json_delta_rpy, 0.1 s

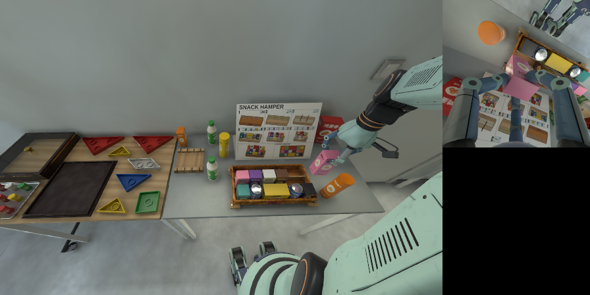R 298 -243 1060, 0 2 -100, 19 98 2, 38, tips 0 -23 145, 25 14 146, -25 13 146. Base. Camera 49 200 1490, 62 -9 -78, -14 -99 0

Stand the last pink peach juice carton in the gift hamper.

{"arm": {"position": {"x": 5.1, "y": 17.9, "z": -13.0}, "rotation": {"roll": 0.3, "pitch": 0.0, "yaw": 1.0}, "grip": 0.16, "index": {"index_x": -1.1, "index_y": -0.8, "index_z": -1.0}}}
